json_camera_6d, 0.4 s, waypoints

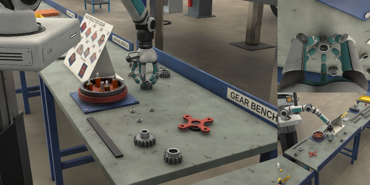R 32 -56 1618, 2 93 37, 20 -36 91, 53, tips 0 -34 147, 33 -10 147, 21 28 147, -21 28 147, -33 -11 147. Base. Camera 584, -2 -93 -37
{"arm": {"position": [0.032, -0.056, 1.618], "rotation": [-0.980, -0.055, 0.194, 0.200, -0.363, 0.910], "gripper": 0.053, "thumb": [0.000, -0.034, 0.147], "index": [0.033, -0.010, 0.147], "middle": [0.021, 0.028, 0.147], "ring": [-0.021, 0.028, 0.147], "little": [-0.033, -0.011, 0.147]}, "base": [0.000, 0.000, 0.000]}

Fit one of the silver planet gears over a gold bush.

{"arm": {"position": [0.033, -0.053, 1.621], "rotation": [-0.980, -0.056, 0.193, 0.200, -0.362, 0.910], "gripper": 0.031, "thumb": [0.000, -0.021, 0.144], "index": [0.018, -0.006, 0.143], "middle": [0.012, 0.016, 0.143], "ring": [-0.011, 0.016, 0.143], "little": [-0.018, -0.006, 0.143]}, "base": [0.000, 0.000, 0.000]}
